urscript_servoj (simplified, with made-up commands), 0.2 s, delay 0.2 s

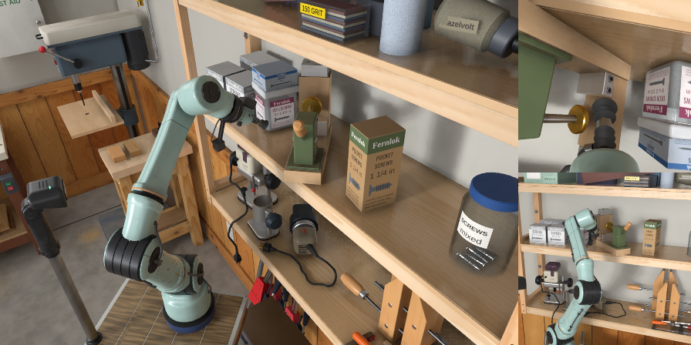R joints -9 -41 -15 96 -42 80 8, 378 -332 1637, 53 -59 -62, 51 80 -33, 40. Camera -533 -572 2136, 79 23 -56, 24 -97 -7
servoj([-0.1644, -0.7212, -0.2603, 1.6804, -0.7398, 1.4040, 0.1440])
rq_move(0)

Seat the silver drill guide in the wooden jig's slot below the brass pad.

halt
